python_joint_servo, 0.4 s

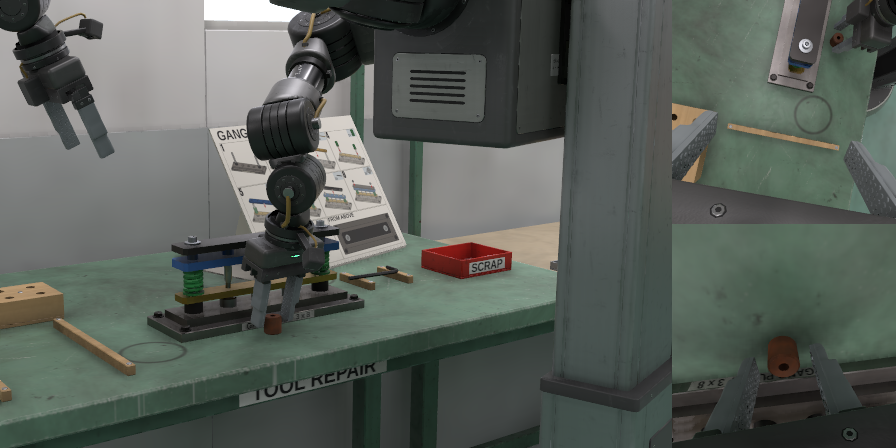R joints 80 -18 -122 94 -71 -24 37, 388 44 888, 25 -6 -97, 21 98 0, 44. L joints 105 37 -108 86 -68 33 35, 562 232 1143, -13 -39 -91, -95 32 0, 110. Torso joints 872. Base. Camera -500 1135 1293, 57 -80 -19, -81 -58 1
right.servo_j([1.394, -0.310, -2.136, 1.648, -1.231, -0.417, 0.643])
right.gripper.move(0.044)
left.servo_j([1.832, 0.638, -1.880, 1.497, -1.193, 0.575, 0.614])
left.gripper.move(0.110)
torso.move(0.872)
base.move(0.000, 0.000, 0.000)

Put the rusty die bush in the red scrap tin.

right.servo_j([1.392, -0.306, -2.137, 1.647, -1.228, -0.422, 0.638])
right.gripper.move(0.004)
left.servo_j([1.832, 0.637, -1.881, 1.495, -1.194, 0.576, 0.614])
